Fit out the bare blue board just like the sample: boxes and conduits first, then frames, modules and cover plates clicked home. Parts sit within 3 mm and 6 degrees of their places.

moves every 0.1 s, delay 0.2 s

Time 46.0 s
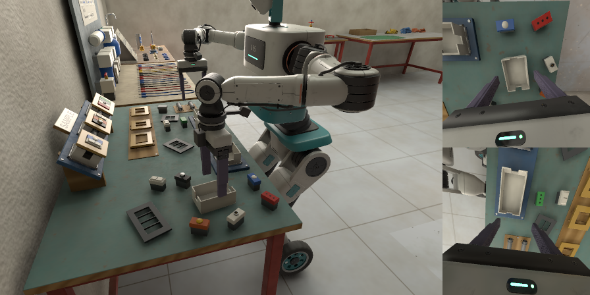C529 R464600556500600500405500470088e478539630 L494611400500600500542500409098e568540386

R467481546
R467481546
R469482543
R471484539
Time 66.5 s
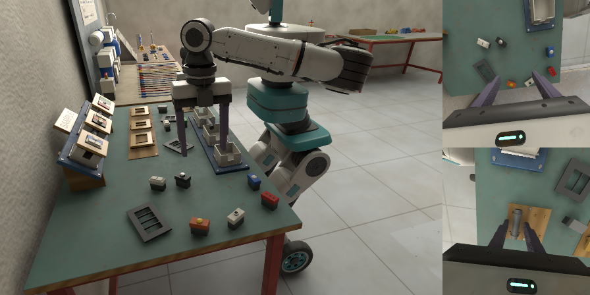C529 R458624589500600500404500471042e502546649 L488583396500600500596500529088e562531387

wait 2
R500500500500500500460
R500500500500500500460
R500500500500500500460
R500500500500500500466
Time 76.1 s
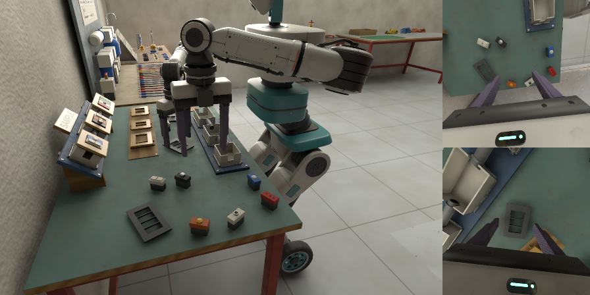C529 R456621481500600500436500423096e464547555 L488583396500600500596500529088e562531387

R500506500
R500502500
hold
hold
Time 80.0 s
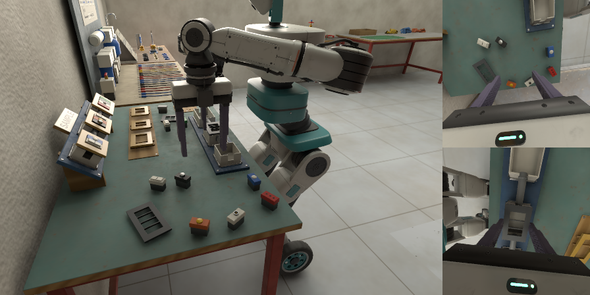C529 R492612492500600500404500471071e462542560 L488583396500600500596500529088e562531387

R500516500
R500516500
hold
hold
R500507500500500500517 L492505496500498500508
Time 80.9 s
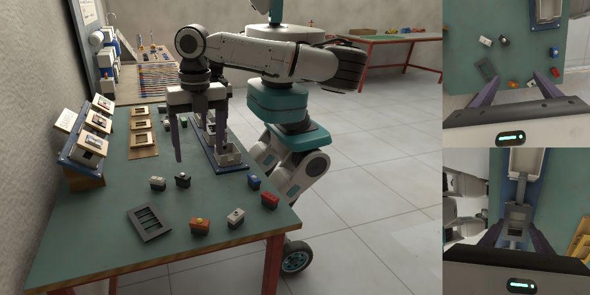C529 R492612492500600500404500471079e462542560 L484586394500600500594500533096e559531387

L456534482500488501500
L458533482499488501500
R500499501 L462530483499490501500
R499493503 L468525487499492501500
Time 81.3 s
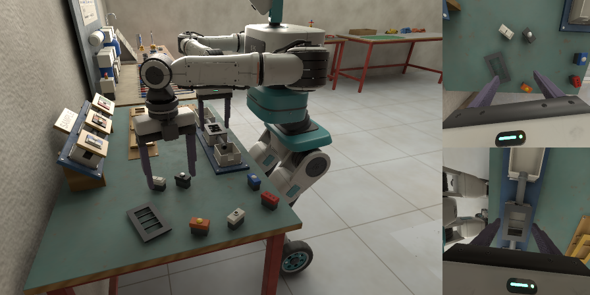C529 R492612492500600500404500471088e462542560 L466600386501600501587499548096e543531391

R496486508 L475519490499493501500
R488483523 L483512493499495501500
R479483538 L490507496
R474485548 L495503499500499501500
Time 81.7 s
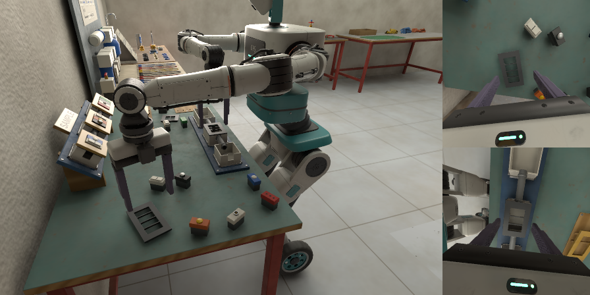C529 R491608494500600500404499471088e462540562 L454610380501600500581499559096e527536398

R474487551
R473489551
R472489551
R472489552
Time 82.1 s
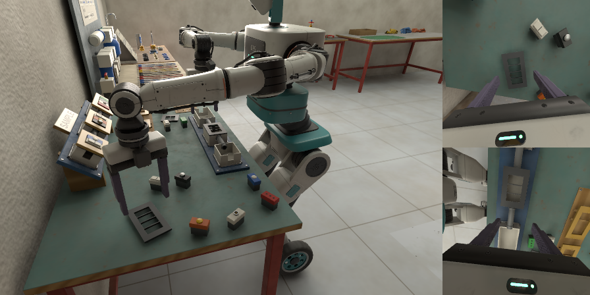C529 R479602515500600499404499471088e460537585 L452611380500600500580500560096e524537400

R473488552
R473488551
R472489551e524497544
R472489551
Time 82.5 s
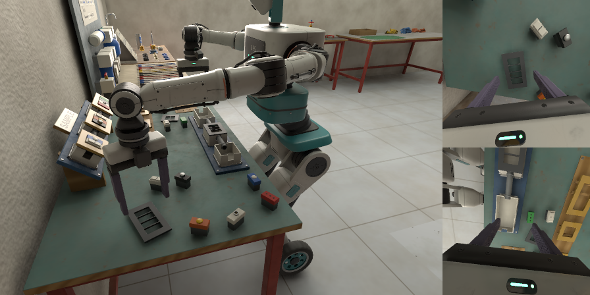C529 R467596538500600499404499471088e466537610 L452611380500600500580500560096e524537400

R473489551
R473489552
R472489552
R472488551
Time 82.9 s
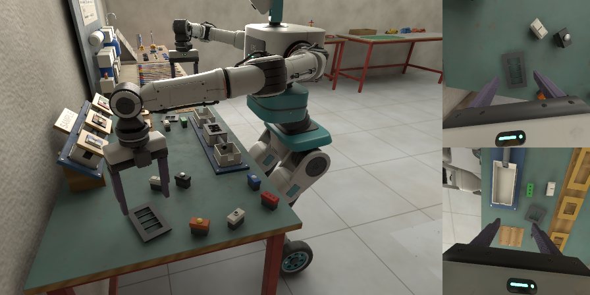C529 R455591560500600499404500471088e477537629 L452611380500600500580500560096e524537400

R473488550
R475490548
R477491543
R480492535
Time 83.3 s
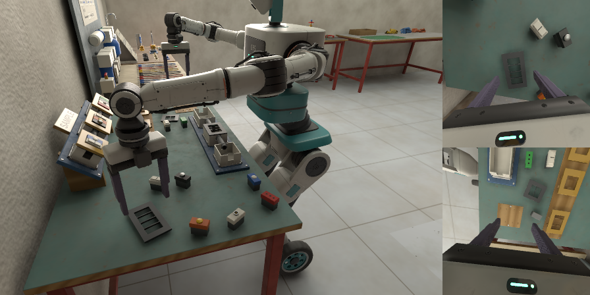C529 R443586582500600499404500471088e487538639 L452611380500600500580500560096e524537400

R485494527
R490496519
R494498511
R497499505501500500500
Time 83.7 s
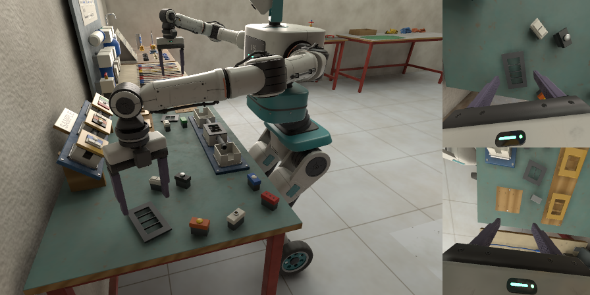C529 R436583596500600499404500471088e491539642 L452611380500600500580500560096e524537400

hold
hold
hold
L499506499
L499512499
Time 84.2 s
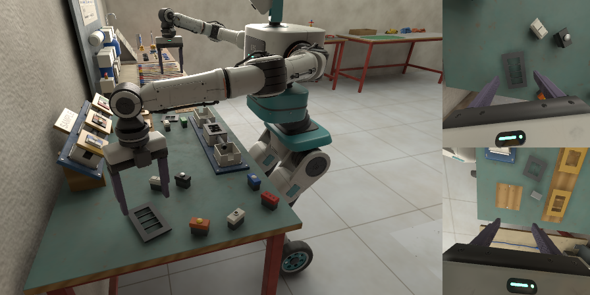C529 R434583599500600500404500471088e491538642 L452611380500600500580500560096e524537400

L499518499
L499522499
L499523500
L499519500
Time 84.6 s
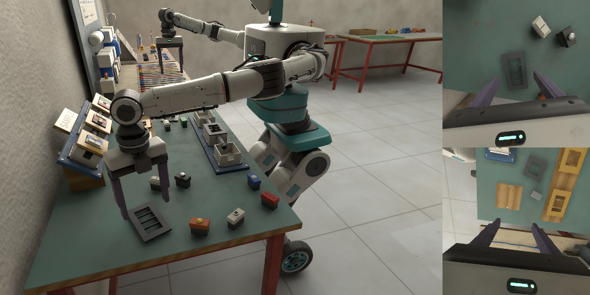C529 R434583599500600500404500471088e491538642 L452615379500600500580500560096e523539400

L499513500
L500508499
L500504500
L500501500
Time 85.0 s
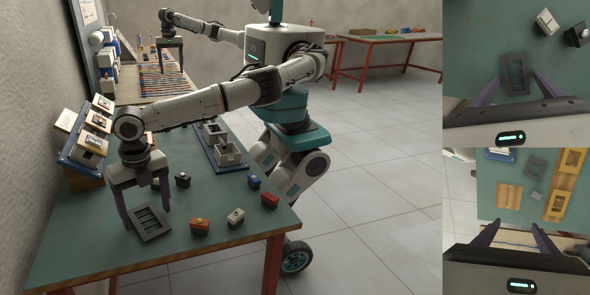C529 R434583599500600500404500471088e491538642 L451624379500600500580500560096e522543401

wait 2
L500500500500500500460
L500500500500500500460
L500500500500500500460
hold
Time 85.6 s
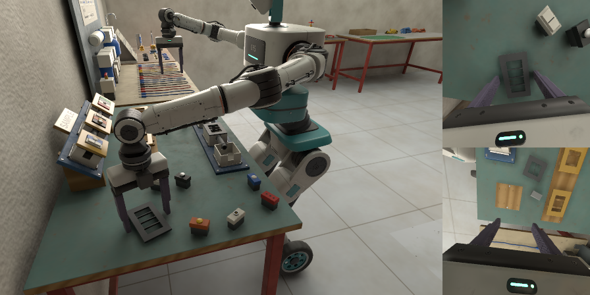C529 R434583599500600500404500471088e491538642 L451625379500600500580500560096e522544401

L500500500500500500460
L500500500500500500460
L500500500500500500490
L500500500500500500490
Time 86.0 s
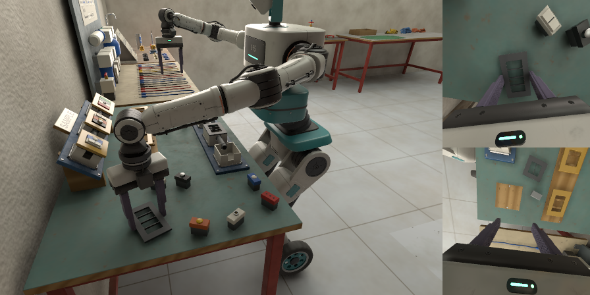C529 R434583599500600500404500471088e491538642 L451625379500600500580500560071e522544401

L500495500500500500490
L500487500
L501475507500501500500
L503463519
L506464534500502500500
L509476548500503499500e516481493
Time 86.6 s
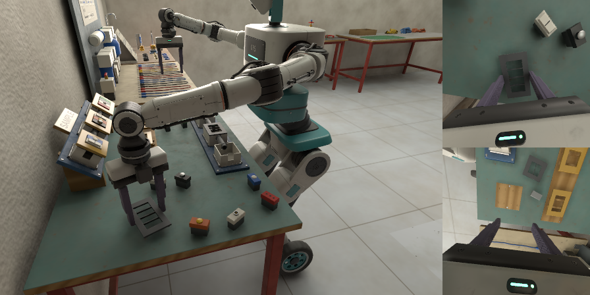C529 R434583599500600500404500471088e491538642 L451619380500600500581500559071e523541400

Re501496500 L511488557500504499500e512486495
L511495561501504499500e506491498
L511498561501504499500e501493501
L511499561501504499500
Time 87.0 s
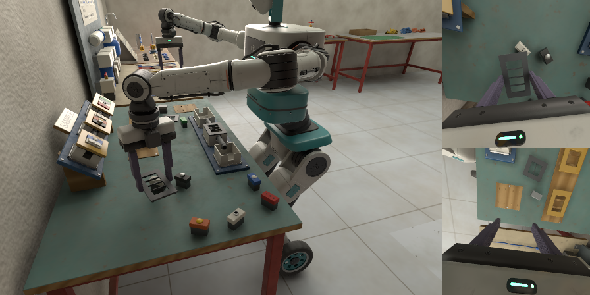C529 R434583599500600500404500471088e491538642 L455608400499600499583501556071e530533397

L511499561501504500500
L510499561501504500500
L510498561501504500500
L510498561501503499500e481492515
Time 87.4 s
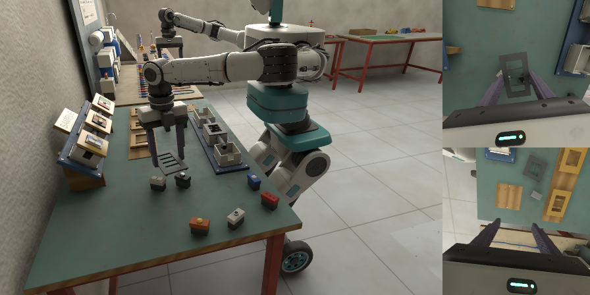C529 R434583599500600500404500471088e491538642 L459607423500600499586501551071e529530398

L511498561501503499500e478491519
L511498561501504500500
L511498561501504500500
L511498560501504500500
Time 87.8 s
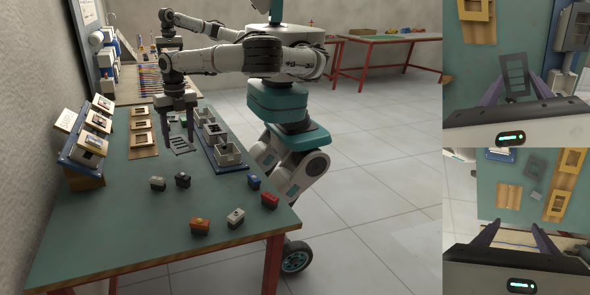C529 R434583599500600500404500471088e491537642 L464606453500600499589500546071e520527405

L511499560501504500500
L510498560500504500500e474493537
L510498560500504500500e475493542
L510498560501504500500e478495543
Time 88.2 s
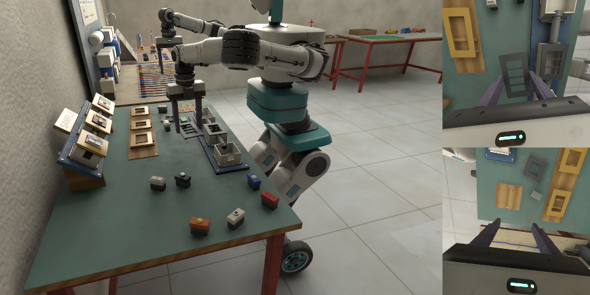C529 R434583599500600500404500471088e491537642 L469606479500600500591500541071e509525417

L510498560501504500500
L510497561501504500500
L511499558501504500500
L510500554501503500500
